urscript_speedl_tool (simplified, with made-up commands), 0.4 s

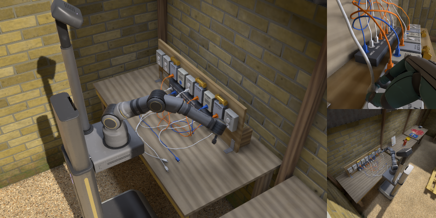R 303 1138 1244, 62 70 37, -51 0 86, 4, tips 17 25 105, 16 46 107, 5 38 52. Base. Camera 1318, -1 63 78, 100 1 0

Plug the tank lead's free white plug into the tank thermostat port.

speedl(in_tool([-0.006, 0.002, 0.001, -0.09, -0.03, -0.08]), a=5)
rq_move(255)
set_thumb([-0.004, 0.000, 0.000])
set_index([0.000, 0.000, 0.000])
set_middle([0.000, 0.000, 0.000])
set_base([0.000, 0.000, 0.000])
